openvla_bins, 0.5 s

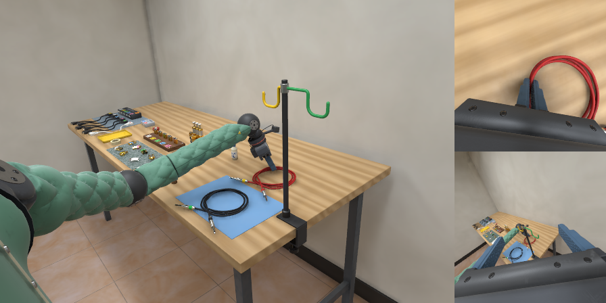R 172 -232 391, 13 -18 97, 99 -3 -14, 110. L 186 63 1277, 50 80 34, 2 38 -92, 6. Camera 576, -8 -92 -38

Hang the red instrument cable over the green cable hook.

128 128 128 128 128 128 255 130 91 102 128 128 128 0
